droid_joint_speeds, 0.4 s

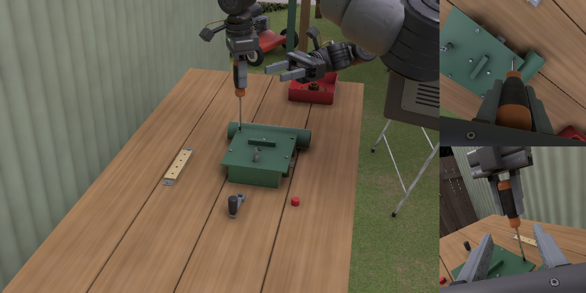R joints 62 53 -112 110 30 14 -120, 500 -123 191, 40 91 0, 91 -40 0, 54. L joints 109 -8 -123 77 -57 28 41, 545 -18 200, -3 -3 -100, 69 -72 0, 29. Torso joints 802. Base. Camera -108 1059 721, 48 -72 -49, -83 -55 -1

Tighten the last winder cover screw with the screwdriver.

[0.00, 0.00, 0.00, 0.00, 0.00, 0.00, -0.01, 0.51, 0.04, -0.10, -0.11, -0.07, 0.00, 0.12, -2.09, 1.00, 0.002, 0.000, 0.000, 0.000]
